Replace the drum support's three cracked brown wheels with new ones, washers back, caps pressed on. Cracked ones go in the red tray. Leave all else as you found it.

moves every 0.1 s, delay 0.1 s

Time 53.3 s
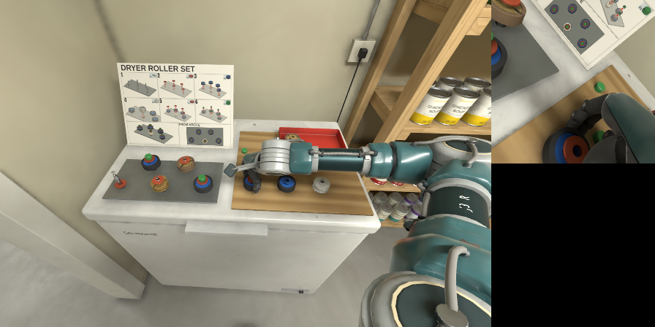C546 R505631356500600500468500595055t515510625i524579626m506580626r490540566l478539559e592568311 E474546

Rt500505500i499498500m500498500
Rt501513499i499496499m500495499r500500497l501500498
Rt501520498i499493499m500492499
Rt501518498m500492498r500500497l501500497
R499498499t501519498i499490499m500490498r500500497
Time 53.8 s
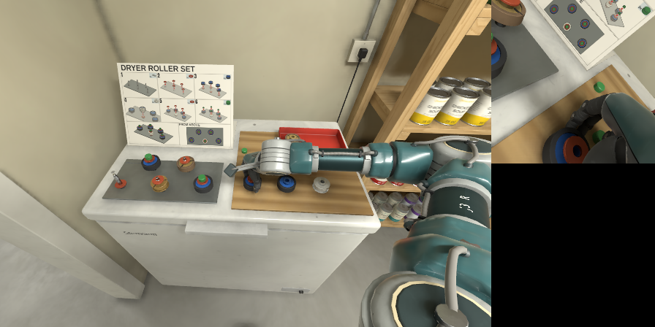C546 R505631356500600500468500595052t515511625i524578625m506579625r490540563l479539557e593568311 E474546

R499489499m500489498l501500498
R499477499r500500497l500500498
R499464498l500500498
R495455498r500501497l500500498
R484453498e489488511
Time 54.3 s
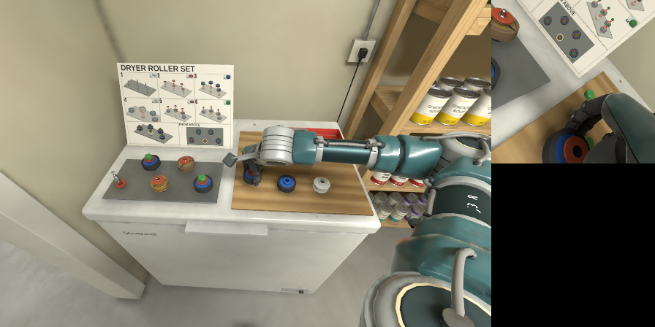C546 R504618356500600500468500595052t515511625i524578625m506578625r490540559l479540554e593564311 E474546

R471459498r500501498l500501498e478490520
R457473498
R449486498
R445495498r500501499l500501499
R445498498
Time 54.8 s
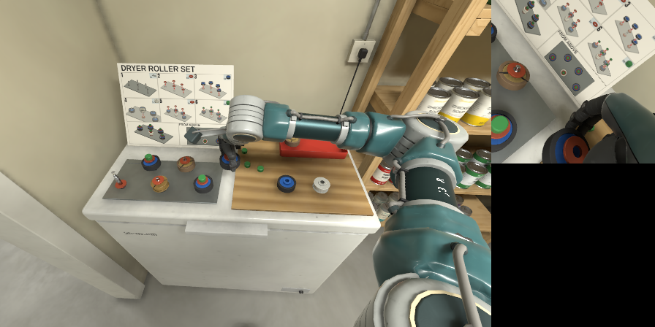C546 R483606356500600500468500595052t515511625i524578625m506578625r490541557l478541552e574564324 E474546

R444499497e448503521
R445499497r499501499l500501499e447501517
R444499497e447501513
R445500497e445501509
R444499498e446498506
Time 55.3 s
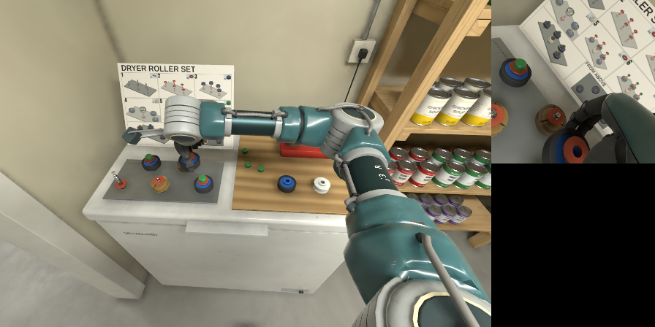C546 R454606355500600500468500595052t515511625i524578625m506578625r490542556l478542551e545565333 E474546

R445499498
R445499497
R445498497
R444499497
R444499497e444497486
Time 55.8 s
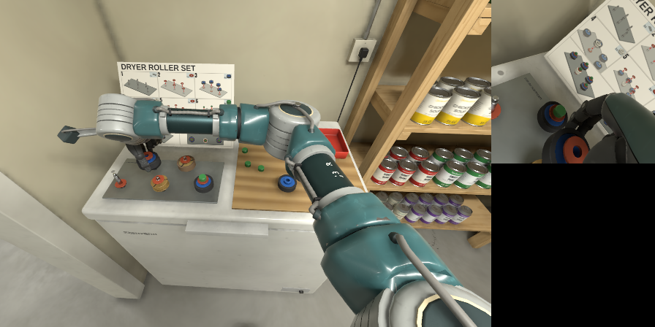C546 R425605354500600500468500595052t515511625i524578625m506578625r490542556l478542551e516563331 E474546

R445501497e446494483
R448503498
R460510498500500501500
R473514499
R488512499
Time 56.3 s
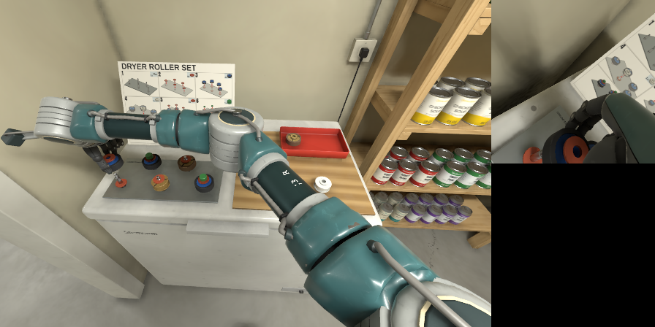C546 R402608353500600499468501595052t515511625i524578625m506578625r490542556l478542551e494563322 E474546

hold
hold
hold
hold
hold
R500506500
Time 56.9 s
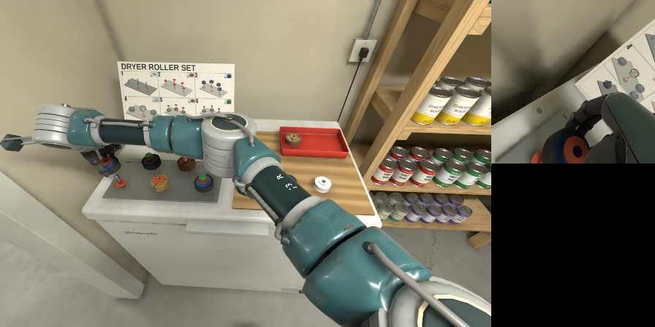C546 R401610353500600500468500595052t515511625i524578625m506578625r490542556l478542551e493563321 E474546

R500513501
R500516500
R499513499
R500511498
R500508499
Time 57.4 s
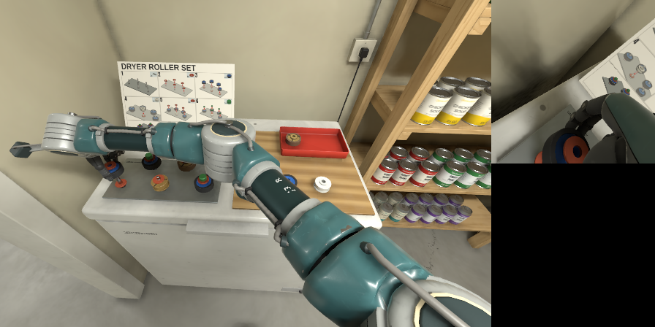C546 R401616354500600500468500595052t515511625i524578625m506578625r490542556l478542551e493567321 E474546

hold
hold
hold
R500506499
R500513499
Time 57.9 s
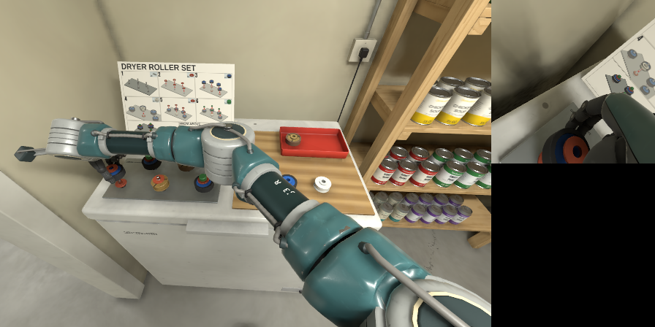C546 R400618354500600500468500595052t515511625i524577625m506578625r490542556l478542551e492568321 E474546

R500517499
R500515499
R500511499
R500507499t500515498i500494499m500493498r500501500
R500503499t500505500i500498500m500498500r500501500
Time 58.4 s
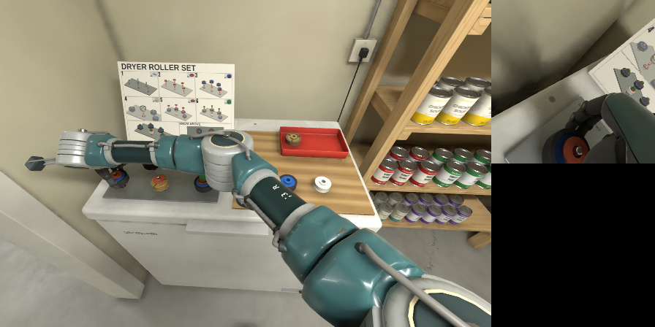C546 R400626354500600500468500595052t515510625i524577625m506578625r490542556l478542551e492572320 E474546

Rt500499500i500501500m500501500r500499500
Rt500499500i500502500m500502500r500499500
Rt500499500i500502500m500502500
Rt500498500i500503500m500502500
Rt500495500i500507500m500507500r500500501l500499501
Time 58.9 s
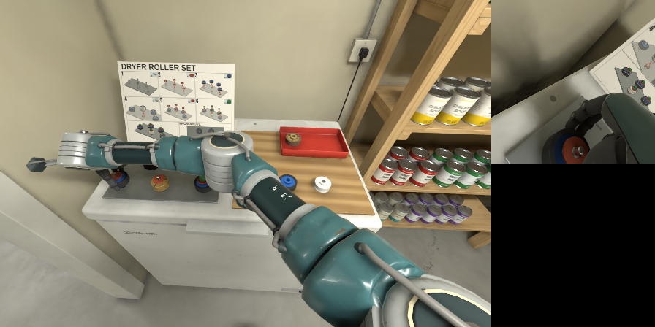C546 R400626354500600500468500595057t515508625i524580626m507580626r490542556l478542551e492572319 E474546

Rt500493500i500510500m500510500r500498503l501497503
Rt500496500m500508500r500499506l501497504
Rt501500500r500499504l501499505
Ri499501500r500500503l500500503
Rt500501500r500500502l500500502
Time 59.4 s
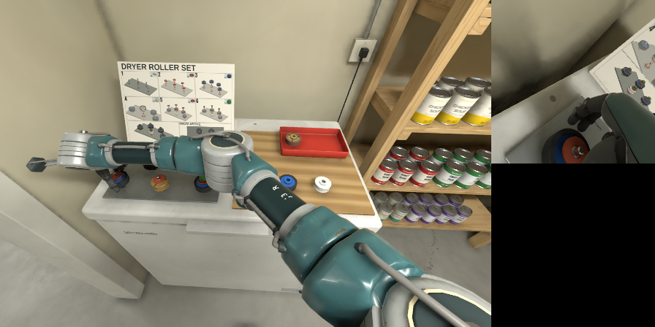C546 R400626354500600500468500595071t515503625i524590626m507590626r490540562l478539556e492572319 E474546

Rr500500502l500500502
Rr500500502
Rr500500502l501500502
R500497498r500500502
R500486498r500500502e498489501
R502473499t500502500i500498500m500497500l500500501
R509467498t500507500i500493500m500492500r500500501
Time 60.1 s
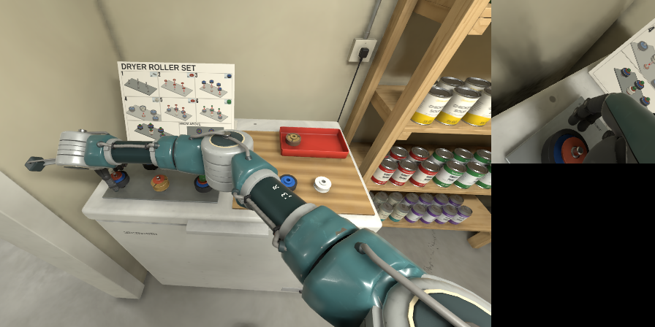C546 R400623354500600500468500595071t515503625i523589626m507590626r490540565l479539559e493569320 E474546

R518469497t500511500i500489500m500488500
R530479496t500511500i500489500m500494500
R539489495t500503500i500495500m500495500
R544497495t500503500i500497500m500497500
R545500495t500499500m500499500e542501514
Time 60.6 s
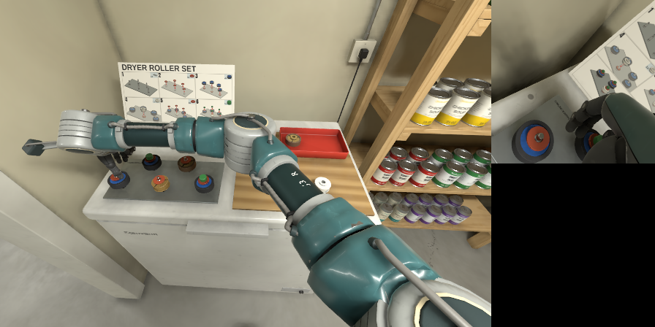C546 R414611353499600500468499595049t515514625i523578626m507579626r490540566l478539560e509567328 E474546

R544504494t500505499i500496499m500498499r500500499l501500499
R540507494500500499500t500502500i500498500m500497500r500500501l501500500
R529516495t500505500i500495500m500495500r500500501
R516524497t500504500m500495500r500500501
R505524498t500505500i500495500m500495500
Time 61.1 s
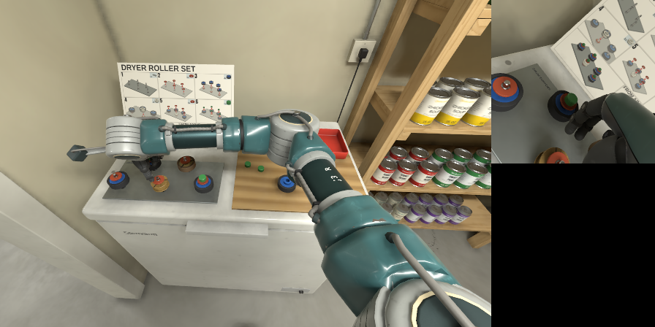C546 R433616351500600500468500595041t515518625i523573625m506574625r490540566l479539560e525570332 E474546

R501517499t500504500i500495500m500495500
R500509499t500504500i500495500m500495500
Rt500504500i500495500m500495500
Rt500505500i501500500m500495500
R500501498t500501500i500499500m500499500
